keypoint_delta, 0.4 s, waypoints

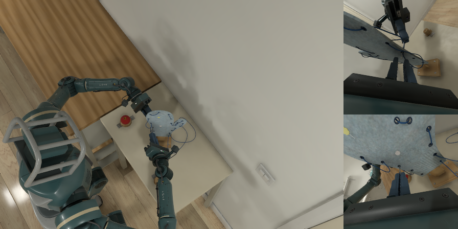R -39 1576 628, -26 30 92, 71 70 -3, 2. L -38 1576 708, 60 29 -75, -42 91 2, 15. Base. Camera 1754, 3 91 42, 100 -3 0

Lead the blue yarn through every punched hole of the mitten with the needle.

R506484451502504500497497501 L503516521499500500499500500 B500500500
